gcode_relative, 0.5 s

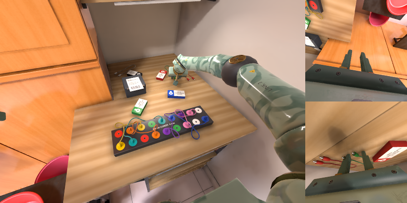R 753 -405 17, 53 -24 -81, 39 92 -1, 33. L 453 274 265, 50 0 -87, 0 100 0, 26. Base. Head -20 47. Camera 180 -27 485, 64 -24 -73, -34 -94 0

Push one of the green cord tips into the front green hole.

T1 G91 G1 X0.2 Y0.8 Z-2.5 A0.0 B-0.3 C0.1 S0.0
